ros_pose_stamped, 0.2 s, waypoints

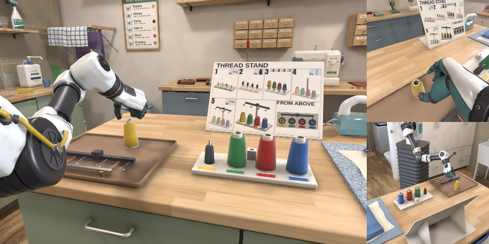R 625 -415 124, 57 9 -81, 15 -99 -1, 38, tips 15 10 125, 15 84 126, 6 43 74, -10 40 66, -21 39 59. Base. Camera -147 -407 317, 94 -22 -28, -23 -97 -2
pose: {position: {x: 0.6254, y: -0.4146, z: 0.1245}, orientation: {x: -0.949, y: -0.072, z: -0.304, w: 0.026}}
gripper: {position: 0.0383}
thumb: {thumb_x: 0.0147, thumb_y: 0.0103, thumb_z: 0.1245}
index: {index_x: 0.0152, index_y: 0.0838, index_z: 0.1258}
middle: {middle_x: 0.0062, middle_y: 0.0435, middle_z: 0.0743}
ring: {ring_x: -0.0099, ring_y: 0.0402, ring_z: 0.0659}
little: {little_x: -0.0214, little_y: 0.0391, little_z: 0.0593}
base: {forward: 0.0000, left: 0.0000, turn_left: 0.000}

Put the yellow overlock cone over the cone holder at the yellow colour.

pose: {position: {x: 0.6287, y: -0.4137, z: 0.1175}, orientation: {x: -0.949, y: -0.072, z: -0.304, w: 0.026}}
gripper: {position: 0.0382}
thumb: {thumb_x: 0.0146, thumb_y: 0.0097, thumb_z: 0.1245}
middle: {middle_x: 0.0062, middle_y: 0.0435, middle_z: 0.0745}
little: {little_x: -0.0209, little_y: 0.0391, little_z: 0.0591}
